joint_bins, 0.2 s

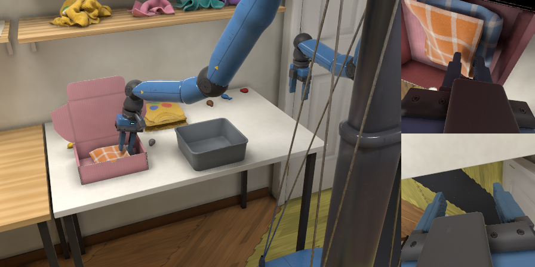R joints -3 10 89 0 -99 -87, 498 -192 903, 0 0 -100, 100 0 0, 81. L joints 38 23 59 -13 -71 -35, 458 577 845, 0 28 -96, 0 -96 -28, 25. Torso joints 802. Base. Camera -831 763 1584, 82 -31 -48, -37 -93 -3

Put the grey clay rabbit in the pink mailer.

128 128 128 128 128 128 219 129 125 148 137 105 121 72 128 128 128 128
